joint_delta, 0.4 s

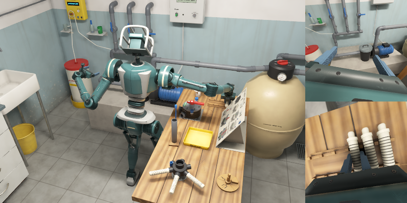R joints -41 82 20 77 -81 46 -24, 387 -634 809, 40 1 -92, 3 -100 0, 24. L joints -45 17 84 119 117 -67 109, 213 536 1024, 97 -11 -20, -16 -94 -28, 110. Torso joints 373. Base. Camera -1532 -766 2058, 77 33 -55, 36 -93 -4

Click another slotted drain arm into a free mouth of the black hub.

R491484547510471533510476
